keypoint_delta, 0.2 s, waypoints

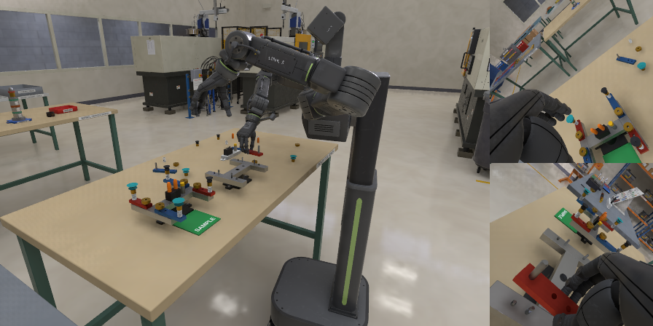R 15 401 1197, 3 100 -3, -60 0 -80, 18, tips 13 22 105, 20 53 106, 5 53 105, -8 35 47, -18 35 43. L -91 172 856, 0 100 0, 93 0 -37, 81, tips 13 10 103, 18 -89 104, 3 -89 105, -11 -90 102, -24 -88 86. Base. Camera 521, 0 36 93, 100 0 0

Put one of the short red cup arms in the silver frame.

R525514488493499488514499509t503526491i498488496m499488495r500499501l500500500 L500500500 B500500500
